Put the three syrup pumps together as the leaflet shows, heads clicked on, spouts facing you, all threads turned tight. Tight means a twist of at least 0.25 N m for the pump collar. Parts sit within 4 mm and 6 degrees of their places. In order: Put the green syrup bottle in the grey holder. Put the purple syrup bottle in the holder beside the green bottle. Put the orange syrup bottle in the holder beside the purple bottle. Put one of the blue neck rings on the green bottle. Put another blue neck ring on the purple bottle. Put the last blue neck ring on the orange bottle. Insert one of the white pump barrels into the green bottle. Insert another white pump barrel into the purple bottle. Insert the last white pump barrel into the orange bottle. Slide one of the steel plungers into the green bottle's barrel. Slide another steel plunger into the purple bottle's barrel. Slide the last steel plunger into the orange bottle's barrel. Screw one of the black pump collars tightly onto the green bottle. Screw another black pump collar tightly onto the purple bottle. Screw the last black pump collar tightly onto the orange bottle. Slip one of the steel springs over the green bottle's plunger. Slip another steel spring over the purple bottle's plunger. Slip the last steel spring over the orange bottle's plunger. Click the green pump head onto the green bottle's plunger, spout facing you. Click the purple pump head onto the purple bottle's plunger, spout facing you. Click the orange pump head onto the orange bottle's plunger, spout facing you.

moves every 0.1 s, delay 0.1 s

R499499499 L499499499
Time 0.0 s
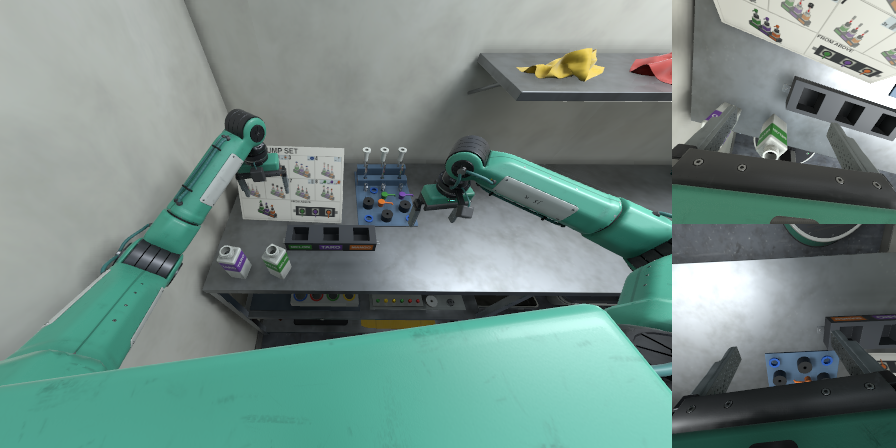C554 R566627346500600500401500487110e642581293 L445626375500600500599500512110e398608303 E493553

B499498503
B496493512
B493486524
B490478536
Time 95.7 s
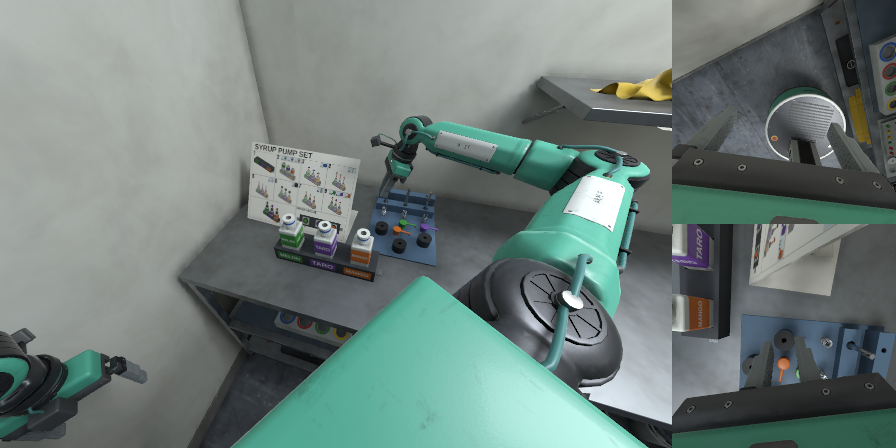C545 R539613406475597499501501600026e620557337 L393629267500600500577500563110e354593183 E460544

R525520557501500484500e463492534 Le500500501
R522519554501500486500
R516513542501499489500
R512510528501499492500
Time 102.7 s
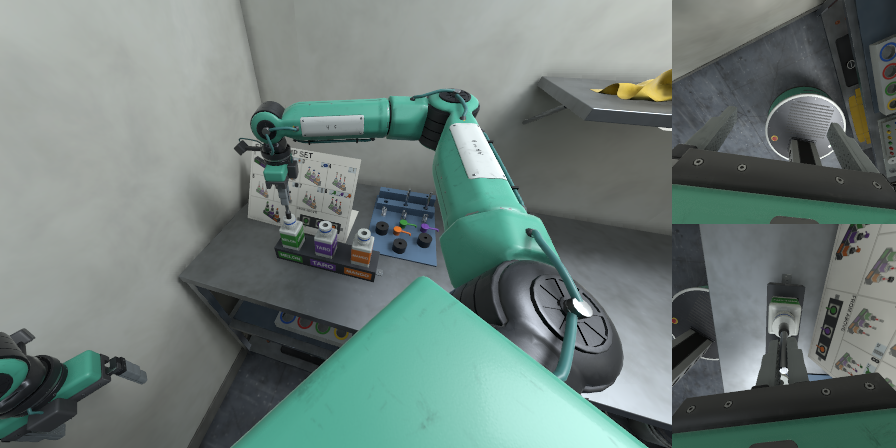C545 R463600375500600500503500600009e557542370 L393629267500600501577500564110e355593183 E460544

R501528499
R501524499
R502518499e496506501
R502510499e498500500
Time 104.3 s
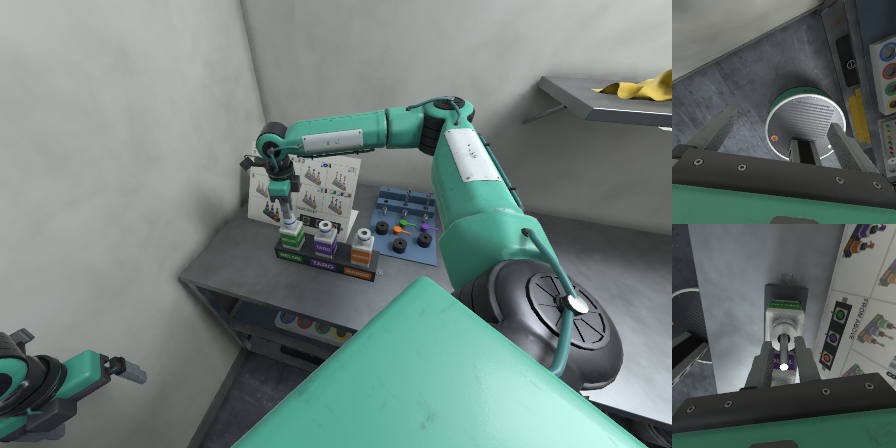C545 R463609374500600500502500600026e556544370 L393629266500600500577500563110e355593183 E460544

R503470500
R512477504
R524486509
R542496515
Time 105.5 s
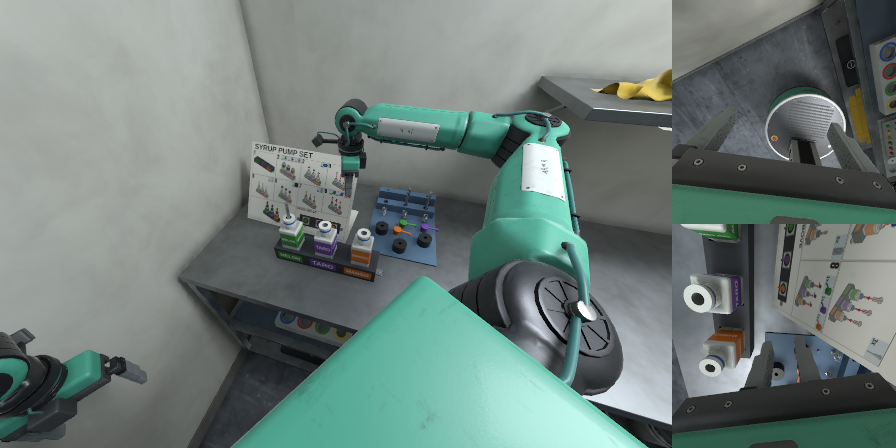C545 R511604394500600500502500600026e597549356 L393629267500600500577500564110e355593183 E460544

R556516530
R555517531
R555517532
R554517532
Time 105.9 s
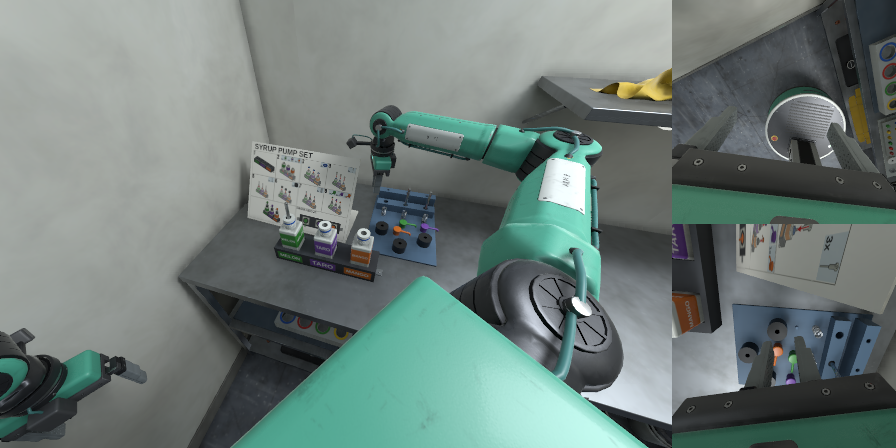C545 R535611408500600500502500600026e608554349 L393629267500600500577500564110e355593183 E460544

R554517531
R553517531
R549516529
R539512523501499499500
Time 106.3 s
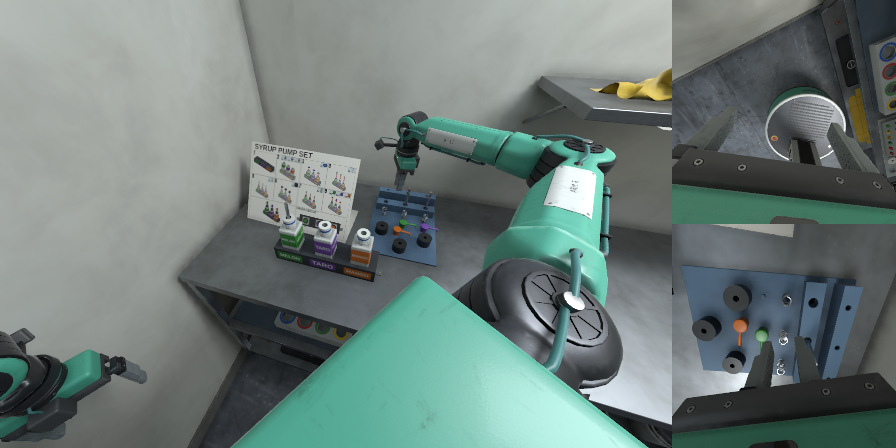C545 R558619422500600499502501600026e612556345 L393629267500600500577500564110e354593183 E460544

R527507515
R512502507
R503500501
hold
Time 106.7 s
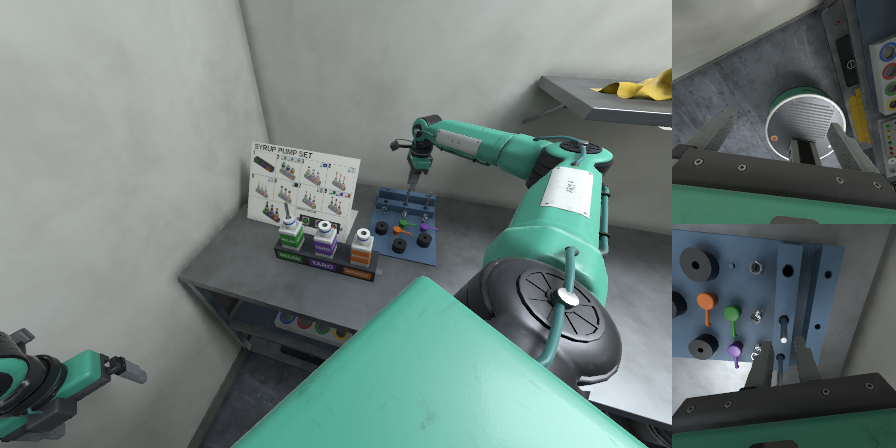C545 R570623429500600500501500600026e612557345 L393629267500600500577500564110e354593183 E460544

hold
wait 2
R499498498
hold
R499498498
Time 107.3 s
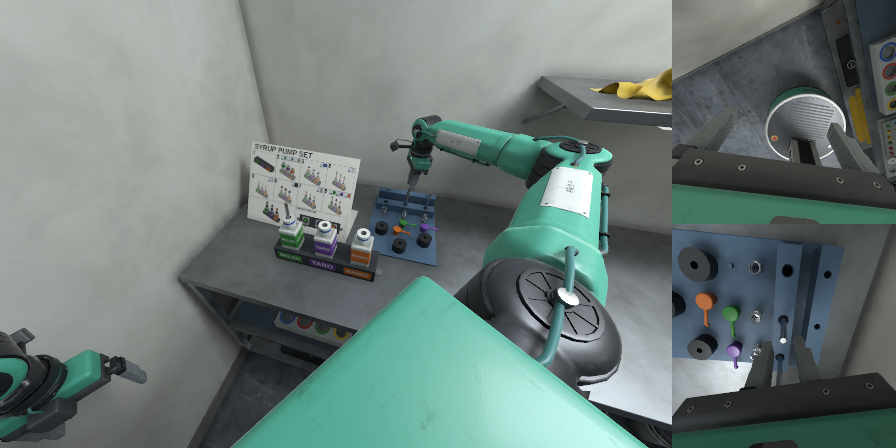C545 R570623429501600500501500600026e612557345 L393629267500600500577500564110e354593183 E460544

hold
hold
R500509499
R499520499
R499527498e495500506
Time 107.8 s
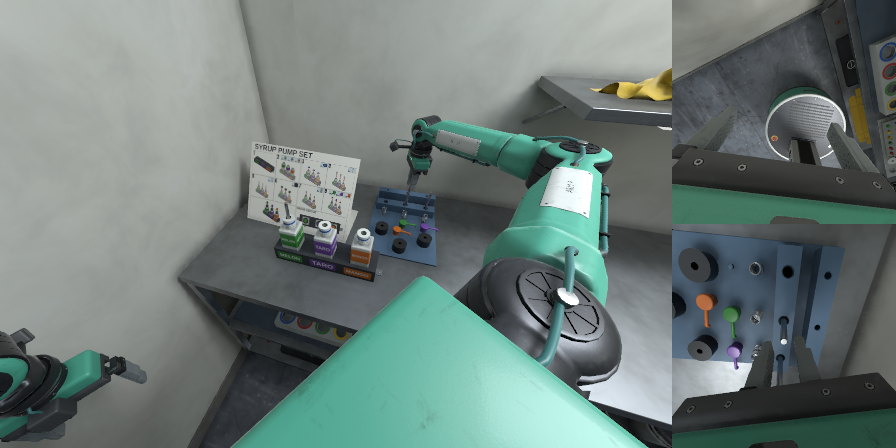C545 R570625429501600500501500600026e611557346 L393629267500600500577500564110e354593183 E460544

R500527498500500501500e495500505
R500520499e496501505
R500511498e497502504
R500503498e498501503
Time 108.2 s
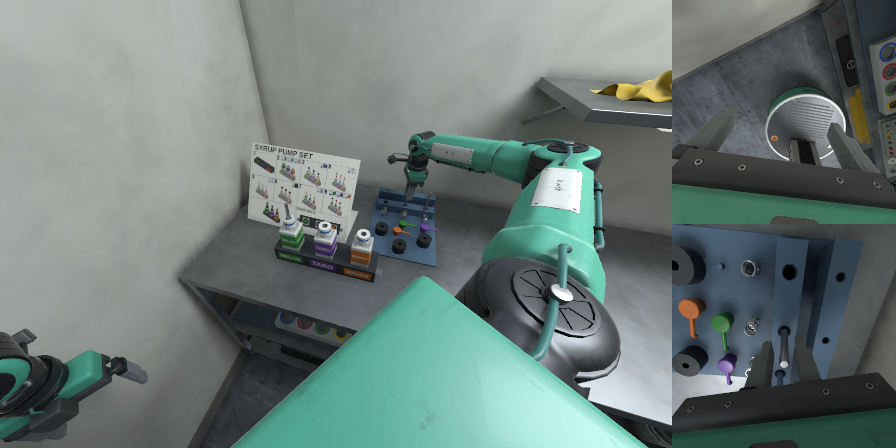C545 R570637429500600500501500600026e610558347 L393630267500600500577500564110e355593183 E460544

Re499500502
hold
R500499499500500500474
R500499499
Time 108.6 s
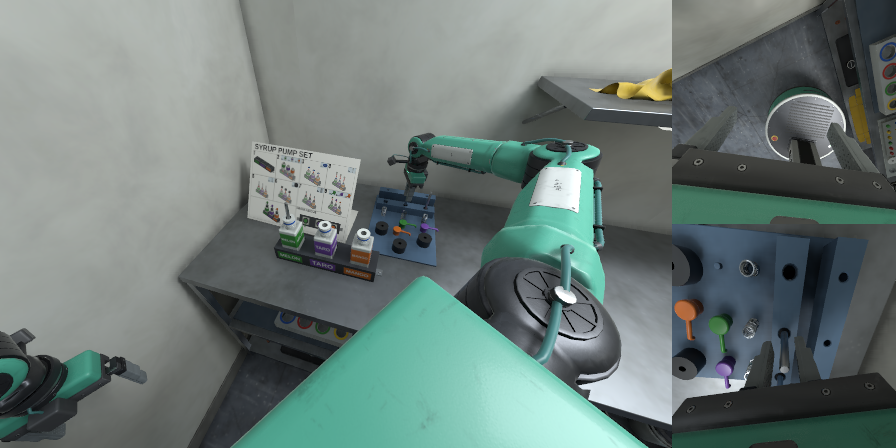C545 R570637429500600500501500600026e610558347 L393629267500600500577500564110e354593183 E460544

hold
hold
hold
hold
R500488498
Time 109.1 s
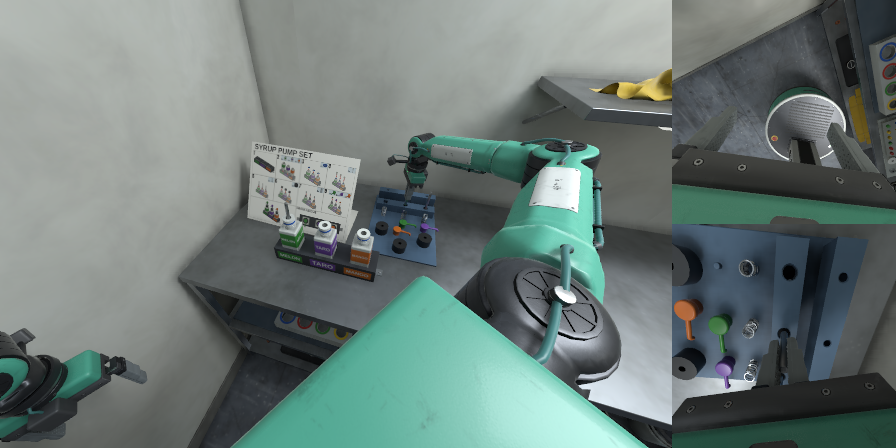C545 R570637429500600500501500600009e610558347 L393629267500600500577500564110e354593183 E460544

R499478498
R498472497
R494470494
R481468484
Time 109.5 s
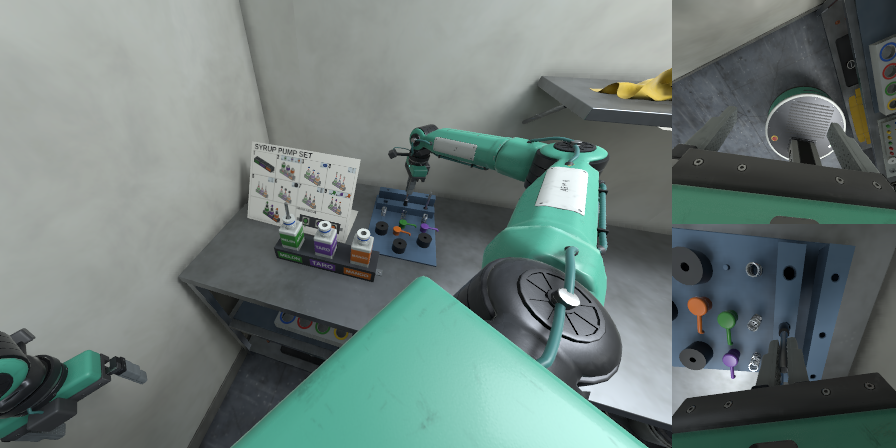C545 R569629428500600500501500600009e611557346 L393629266500600500577500564110e354593183 E460544

R469466475
R461466468
R456467464
R454470462
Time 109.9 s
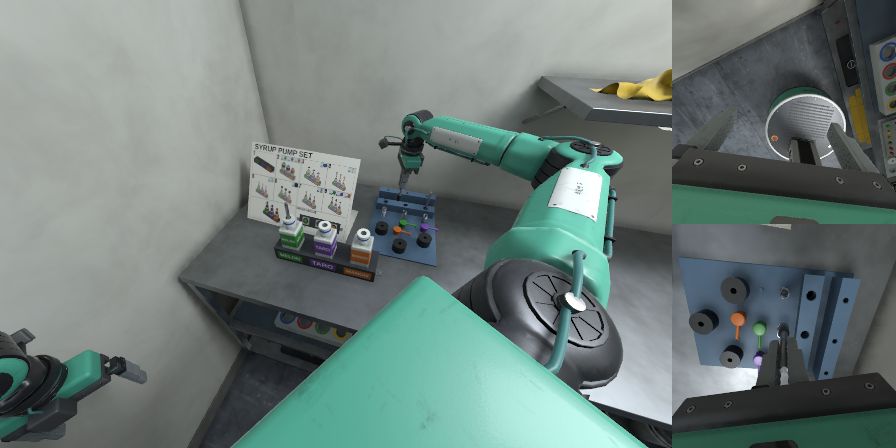C545 R556615418500600500501500600009e614556344 L393629267500600500577500564110e354593183 E460544

R454471462
R454472462
R452473461e486490512 Le500500501
R452477461499501500500
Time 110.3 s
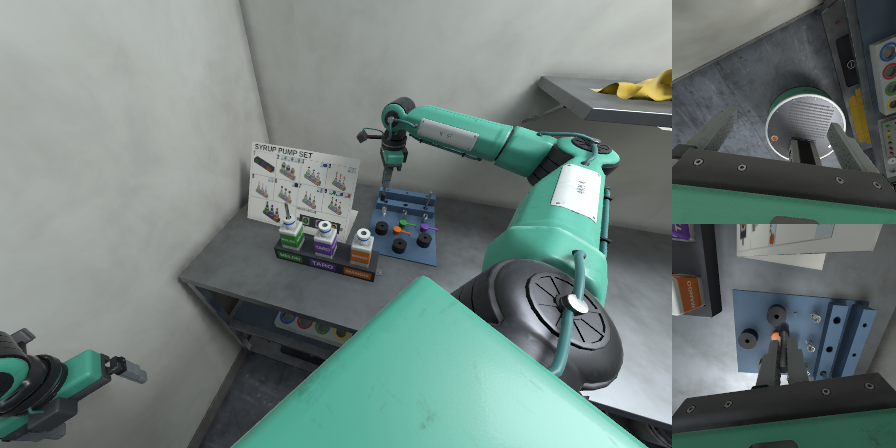C545 R537603403500600500501500600009e612555345 L393629267500600500577500564110e354593183 E460544

R451478461
R451482460
R451484460500500500500
R450485459e466485521
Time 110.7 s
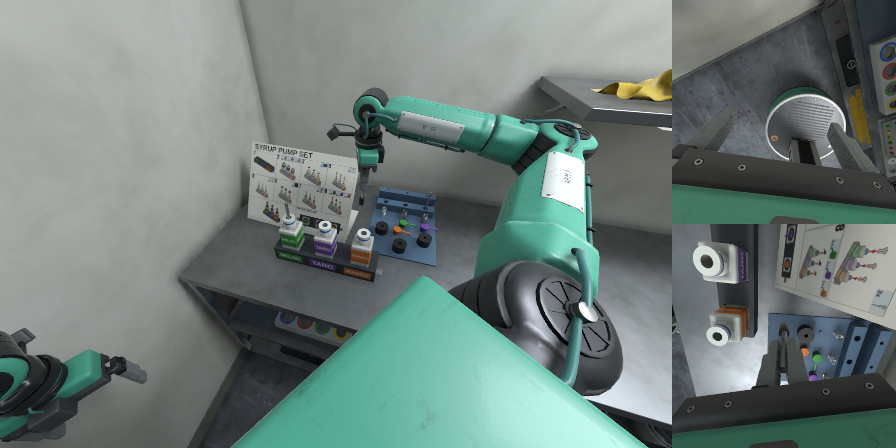C545 R516595386501600500502500600009e604551352 L393629267500600500577500564110e355593183 E460544

R451487460e464482520
R454492463e462485519
R461498468499500500500e466488516
R475505478
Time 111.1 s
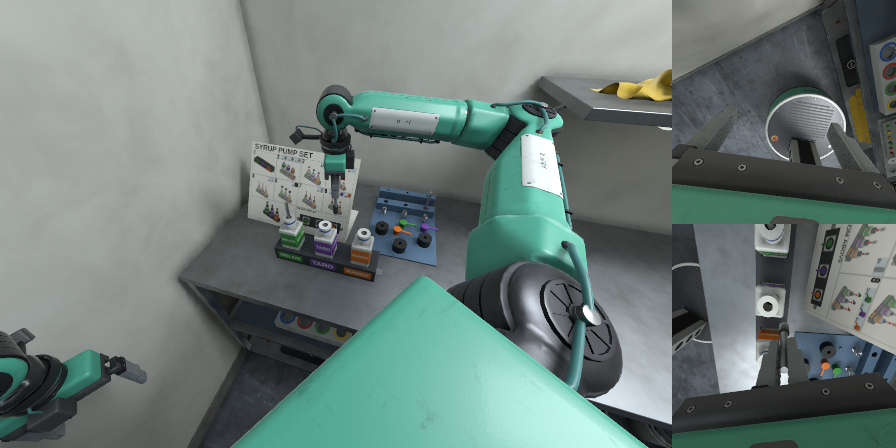C545 R496591371501600501502499600009e590544360 L393629267500600500577500563110e355593183 E460544

R488510489
R497508495
hold
hold
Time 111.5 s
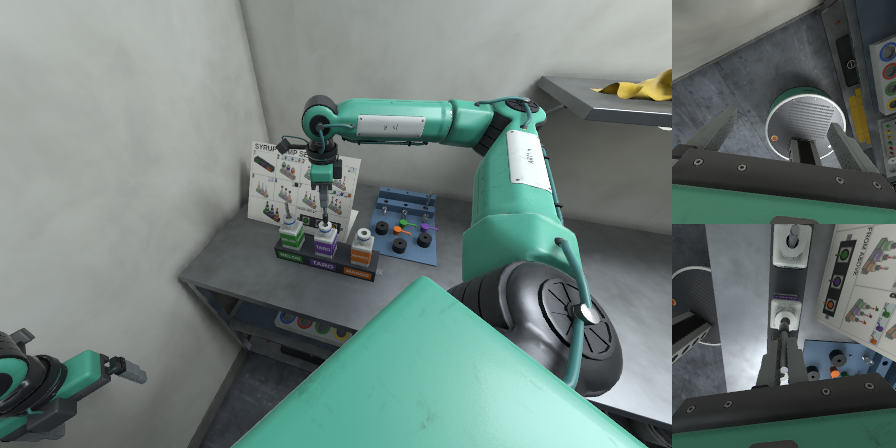C545 R491594366501600500502500600009e584543363 L393629266500600500577500563110e355593183 E460544

hold
R499505500501500501500
R499510501
R501512501500500501500
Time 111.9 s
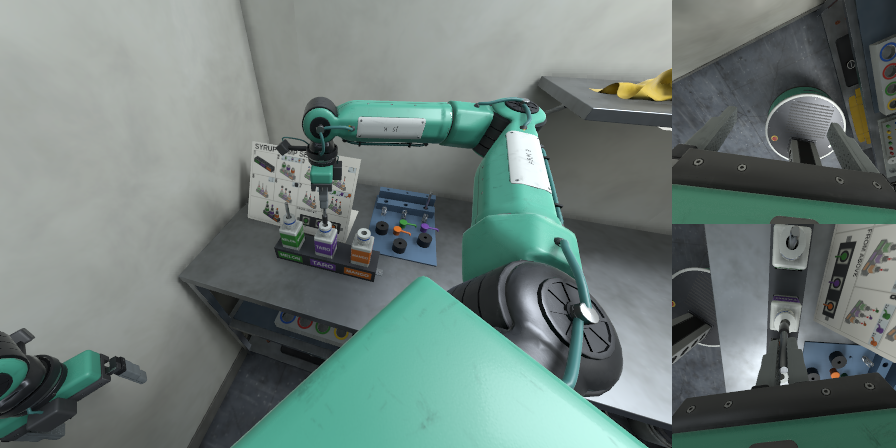C545 R490596366500600500502500600009e584543363 L393629267500600500577500564110e355593183 E460544

R501511500
R501515499
R500521499
R500528499
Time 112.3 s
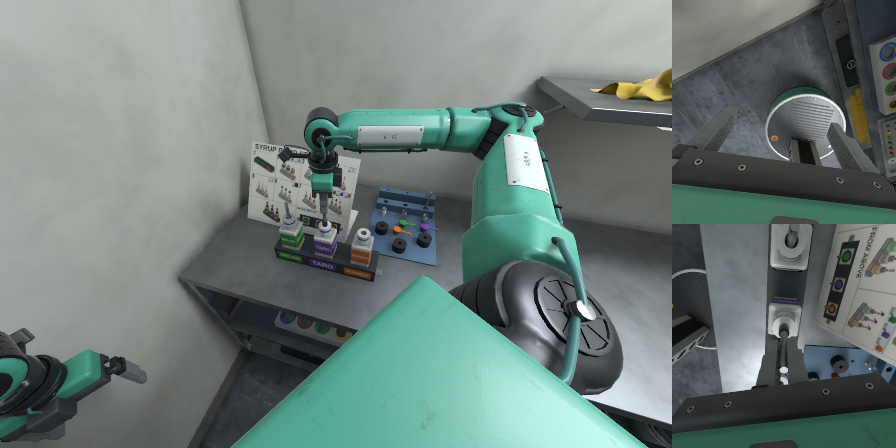C544 R490601367499600501502499600009e584545363 L393629267500600501577500564110e355593184 E460544

R500530500
R501526500
R501520499
R501513499
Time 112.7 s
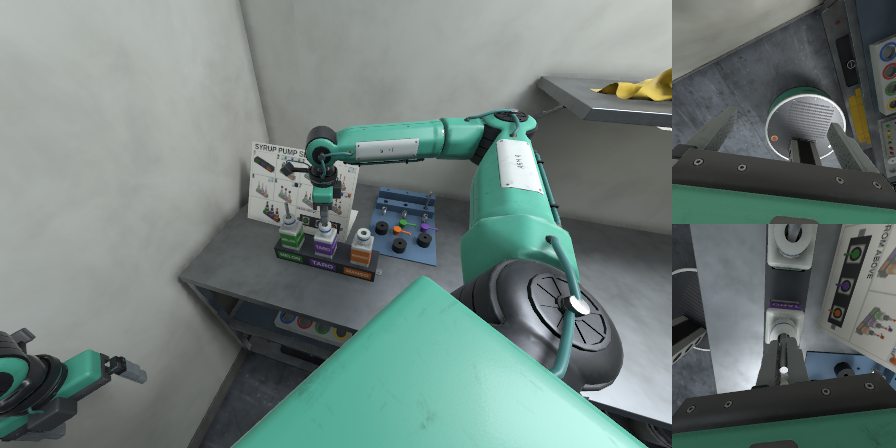C545 R490610367500600500502500600009e584548364 L393629267500600500577500564110e355593184 E460544

hold
hold
R501502499
R501500499500500500517
R501499499
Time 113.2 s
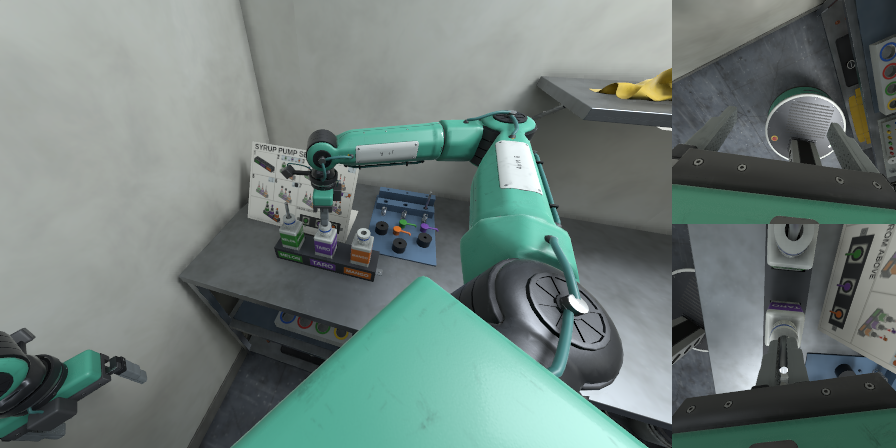C545 R490611367499600500502500600009e584549364 L393629267500600501577500563110e355593184 E460544

hold
hold
R500497499
R500488499
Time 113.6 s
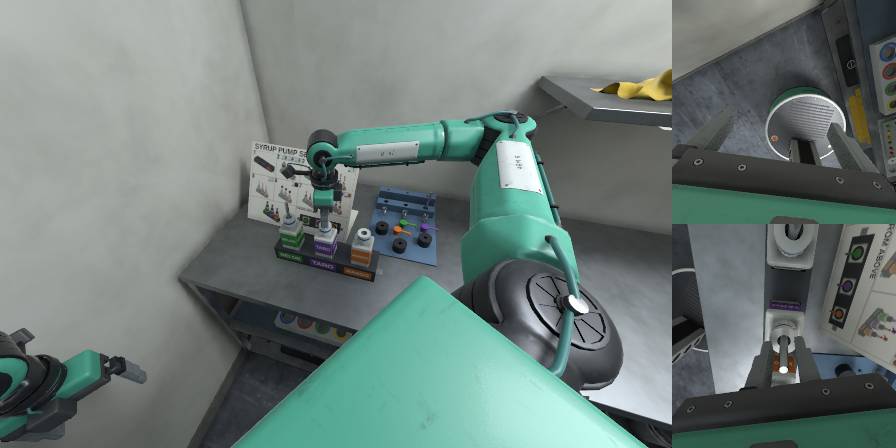C545 R491611367500600500502500600026e585549363 L393629267500600500577500563110e355593183 E460544

R500478499e498491500
R500471499e500487499
R502470500
R510476504
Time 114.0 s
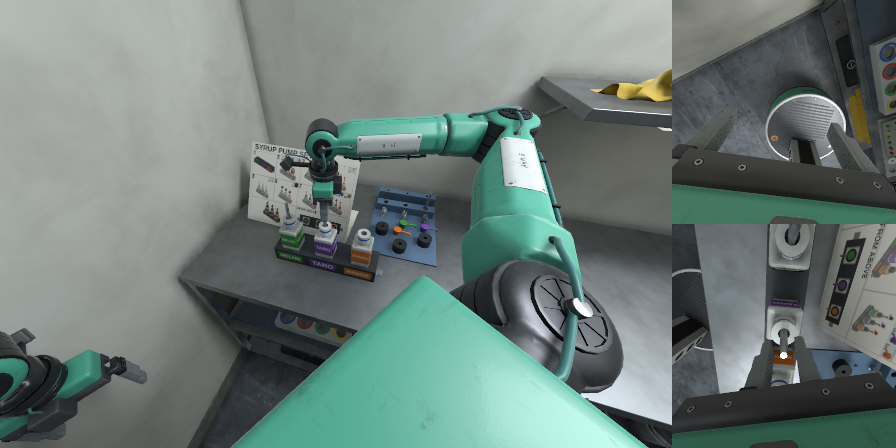C545 R490604367499600500502500600026e585546363 L393629267500600500577500564110e355593183 E460544

R520484510
R535492519
R548499526
R554504529
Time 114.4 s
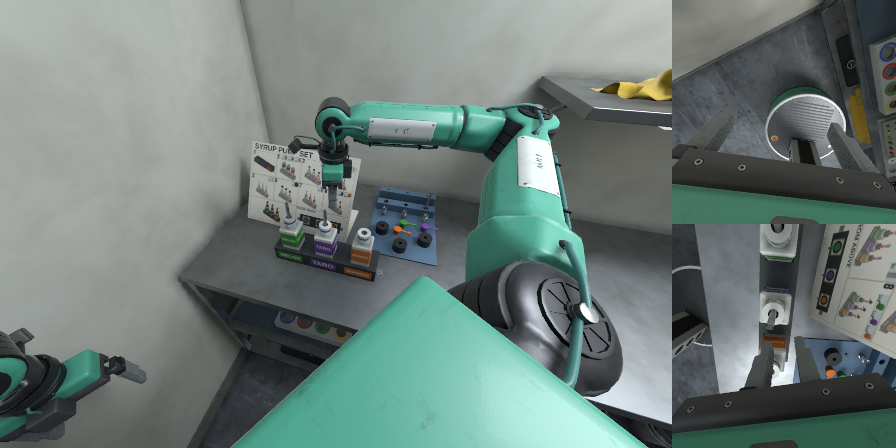C545 R499596372499600500502500600026e592546359 L393629267500600501577500563110e355593183 E460544

R555506530
R555508530
R554509530
R554510530
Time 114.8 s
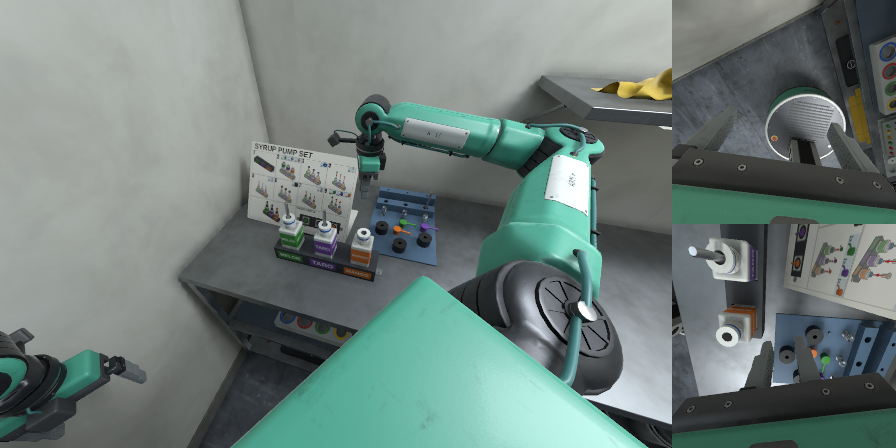C545 R521598385499600500502500600026e608552349 L393629267500600500577500564110e354593183 E460544

R554512530
R554515529
R553517529
R552518529500499499500
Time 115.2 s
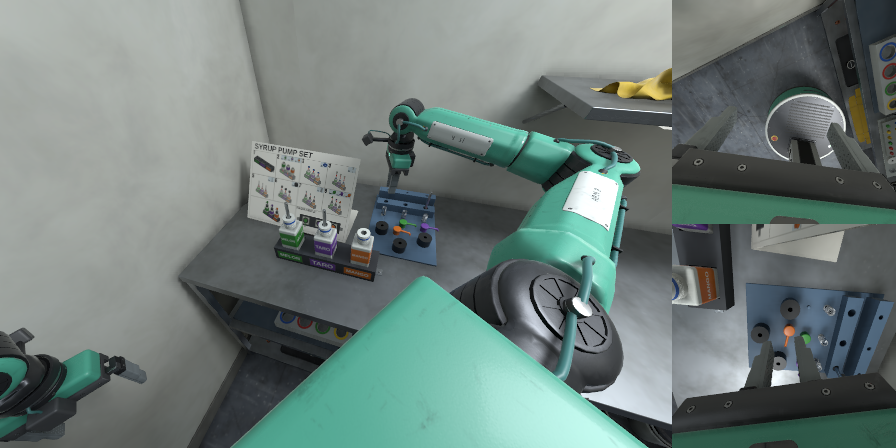C545 R544604398499600500502500600026e618557339 L393629267500600500577500564110e354593183 E460544

R552520529
R551521529
R551521528
R549521527
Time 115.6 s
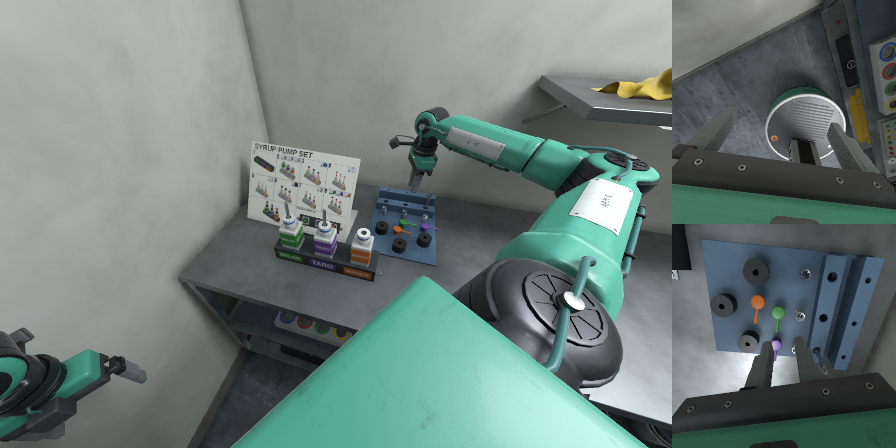C545 R567613411500600499501501600026e622558335 L393629267500600500577500564110e354593183 E460544

R546520525
R536514520
R524509513
R511504506
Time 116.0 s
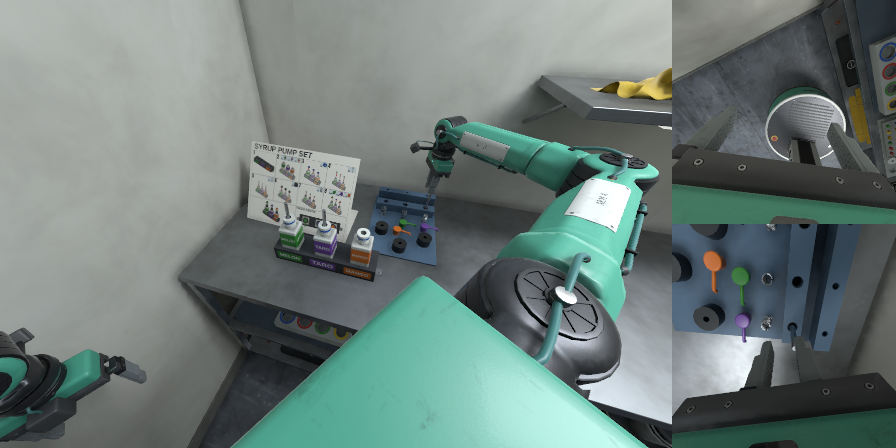C545 R586622422500600499501501600026e621558335 L393629267500600500577500563110e354593183 E460544

hold
R499498499
hold
R499500499501500500500
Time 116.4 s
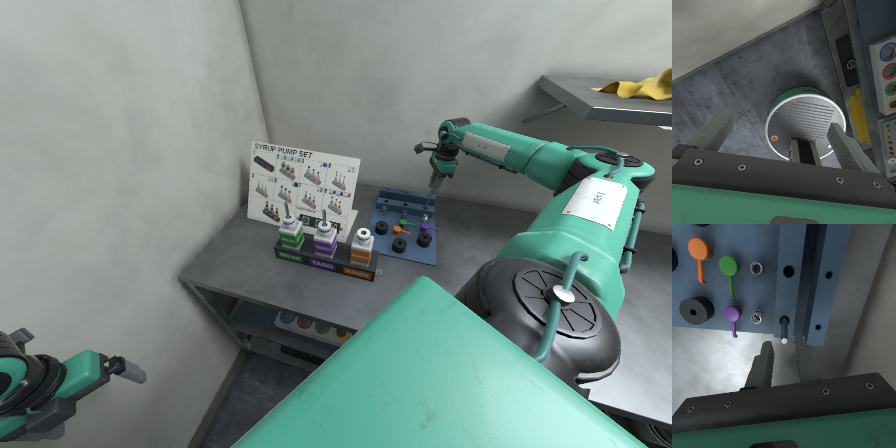C545 R589623424500600499501501600026e621558336 L393629267500600500577500564110e354593183 E460544

R499509499
R499519498
R499526498
R499527499
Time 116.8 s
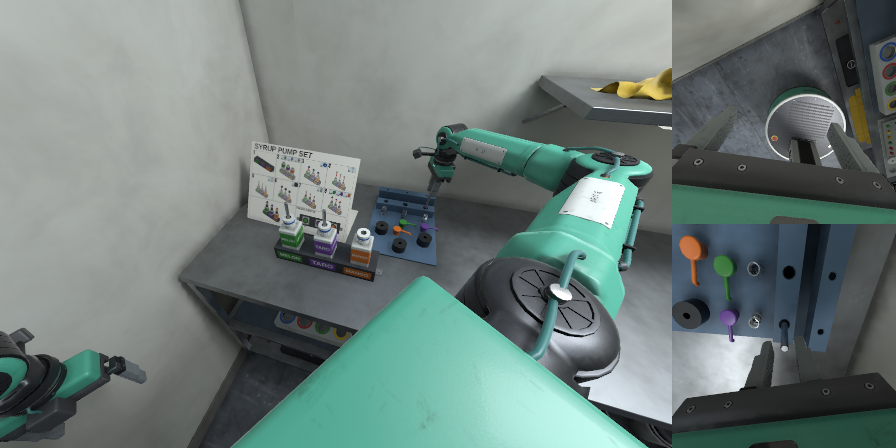C545 R589629423500600500501500600026e621558336 L393629267500600500577500564110e354593183 E460544

R500521499
R500511499
R500503498
hold
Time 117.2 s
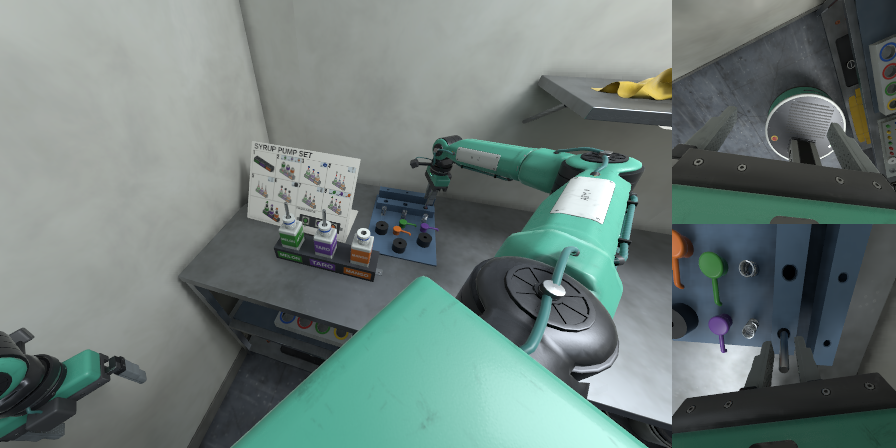C545 R589637424500600500501500600026e619558338 L393629267500600500577500564110e354593183 E460544

R500499499
R500499499500500500474
hold
hold
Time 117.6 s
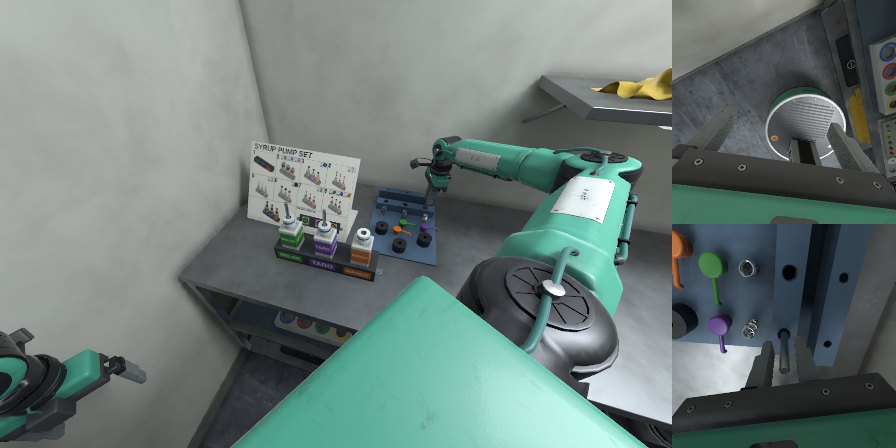C545 R589637423500600500501500600013e619558338 L393629267500600500577500564110e354593183 E460544

hold
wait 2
R500488499
R500478499
R498473497
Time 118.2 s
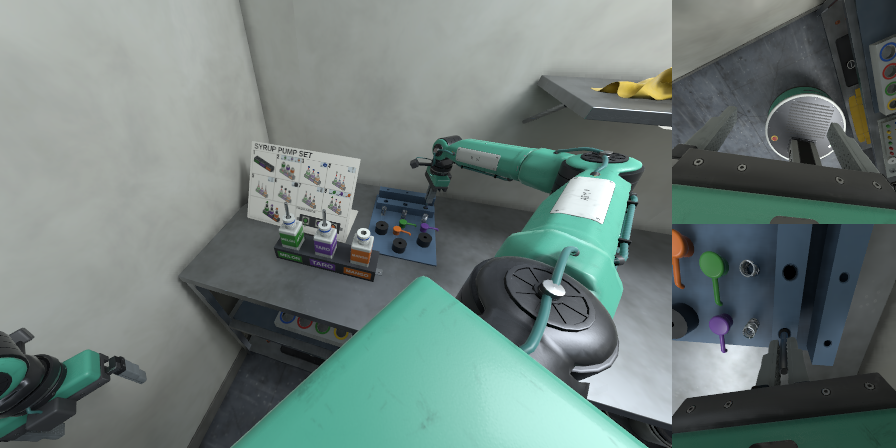C545 R589636423500600500501500600009e619558337 L393629267500600500577500564110e354593183 E460544

R495471494
R484468485
R473466475
R465467466
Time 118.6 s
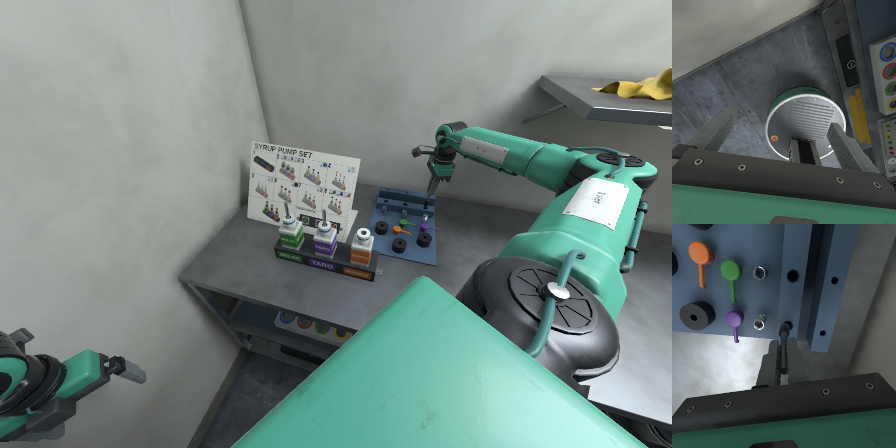C545 R586624421500600500501500600009e622558334 L393629267500600500577500564110e354593183 E460544

R461468462
R459469461
R458470461e501502498
R457472460e498502502
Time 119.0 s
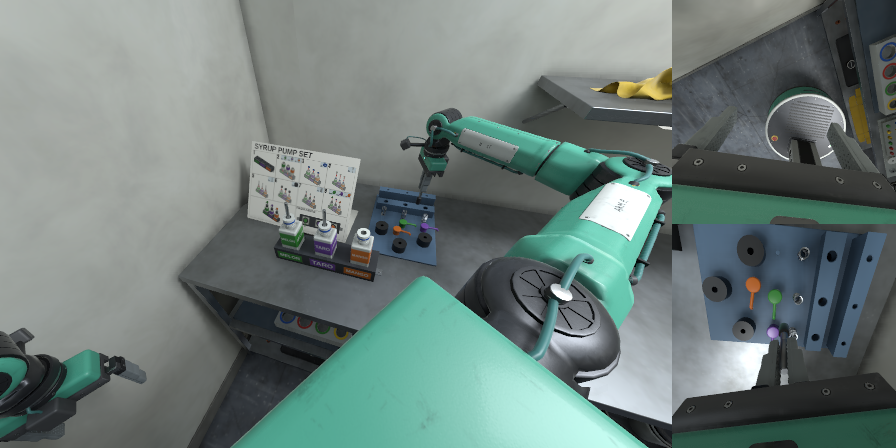C545 R570610407500600501501499600009e625557330 L393629267500600500577500564110e354593183 E460544

R456473459499501500500e496501506
R455475459e493498510
R455479458e490497513
R454481457e487496516
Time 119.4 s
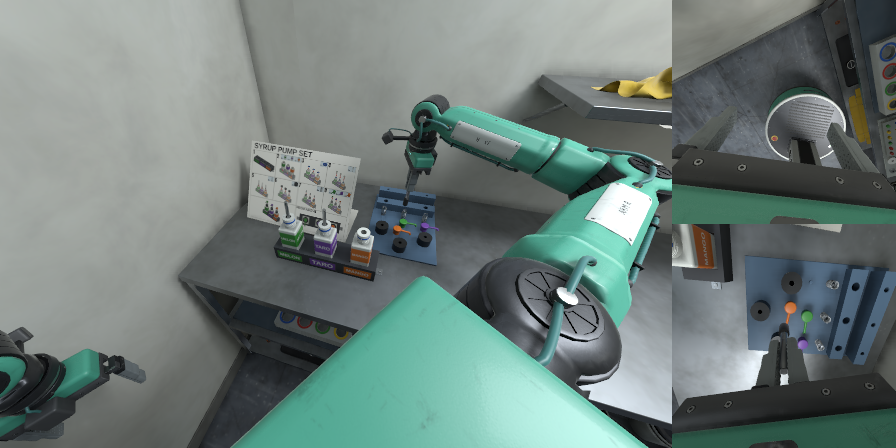C545 R552599390501600500502500600009e624557331 L393628267500600500577500564110e354593184 E460544

R454483457
R454485457
R454488457
R458493461
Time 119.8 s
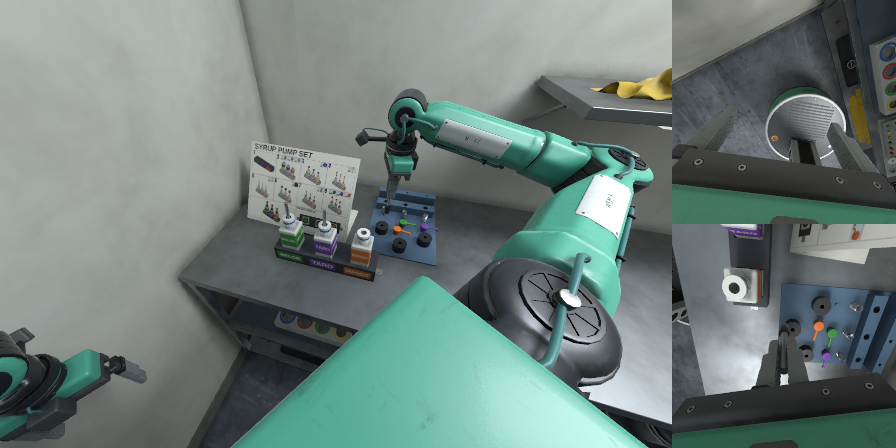C545 R533592373501600501502499600009e618556339 L393629267500600500577500564110e354593184 E460544

R464498466e475492523 Le500500501
R477505477499501500500
R489509489
R497509495
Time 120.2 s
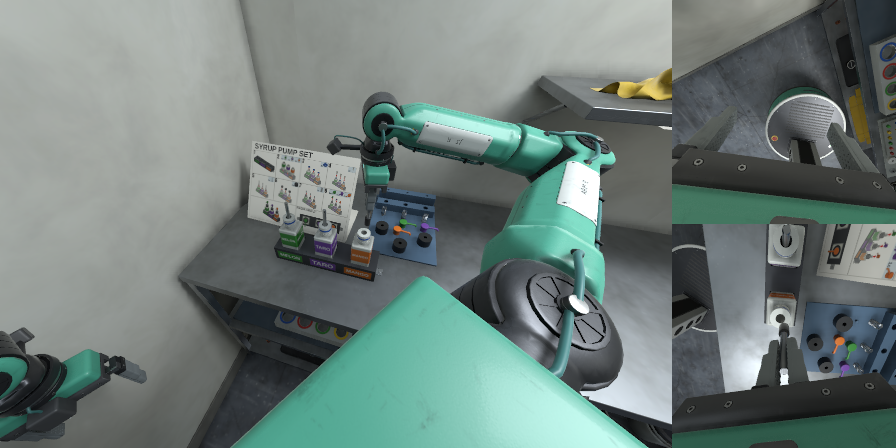C545 R519591359501600500502500600009e610553347 L393629267500600500577500563110e355593184 E460544

R499503498
hold
hold
R500504499
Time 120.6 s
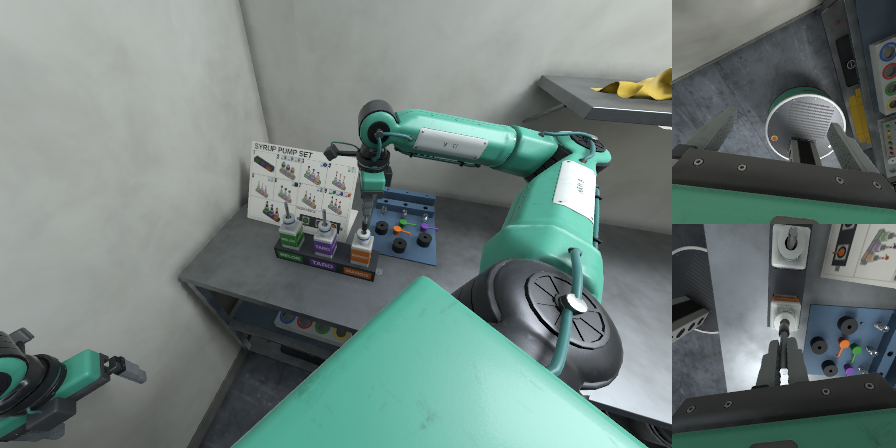C545 R518594359501600500503500600009e609554348 L393629267500600500577500564110e354593183 E460544

R500510500500500501500
R501511500
R501511499
R500515499
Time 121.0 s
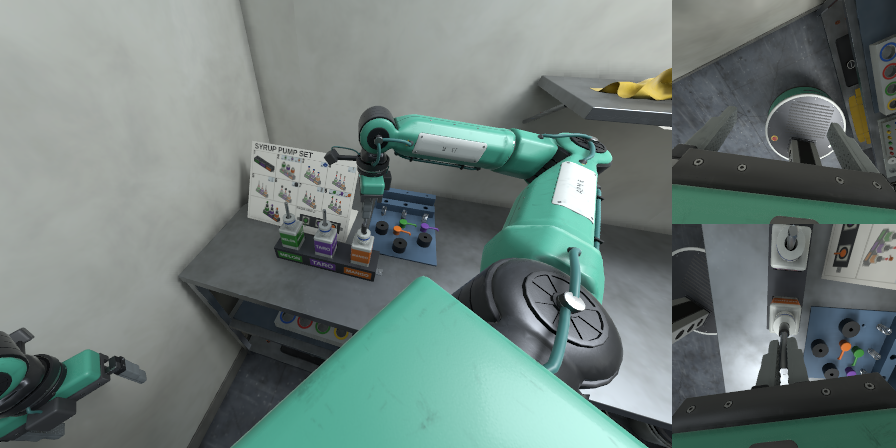C545 R518597359500600500503500600009e610554347 L393629267500600500577500564110e354593183 E460544

R500521499
R500527499
R500529499
R500525499
